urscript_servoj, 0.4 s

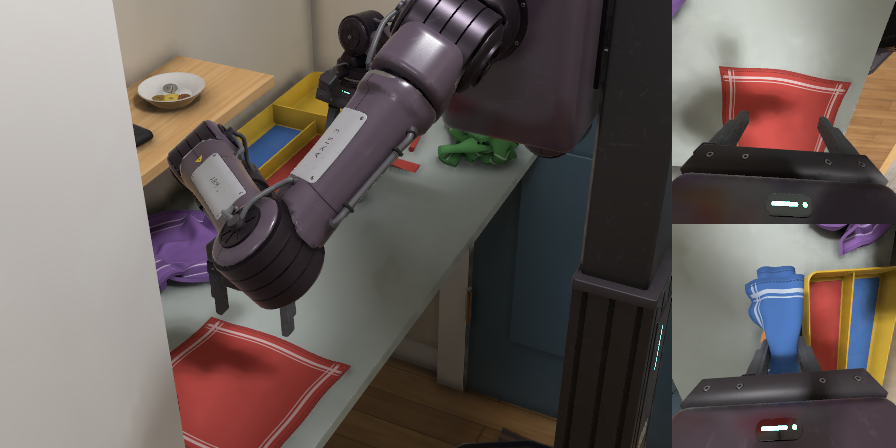R joints -6 -8 4 111 6 -95 -102, 449 -203 122, 17 12 -98, 99 0 17, 36. L joints 25 56 -49 111 -84 -35 41, 348 247 92, 0 0 -100, -100 0 0, 100. Torso joints 796. Base. Camera -323 1167 995, 42 -72 -55, -88 -48 -3
servoj([-0.1005, -0.1377, 0.0652, 1.9323, 0.1031, -1.6599, -1.7743]) # right
rq_move(172) # right
servoj([0.4399, 0.9772, -0.8596, 1.9425, -1.4608, -0.6172, 0.7128]) # left
rq_move(23) # left
set_torso([0.796])
set_base([0.000, 0.000, 0.0000])

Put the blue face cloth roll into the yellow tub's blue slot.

servoj([0.0714, -0.1404, 0.1192, 1.7468, 0.0791, -1.5828, -1.7924]) # right
rq_move(176) # right
servoj([0.4398, 0.9769, -0.8598, 1.9416, -1.4604, -0.6174, 0.7120]) # left
set_base([0.000, 0.000, 0.0001])
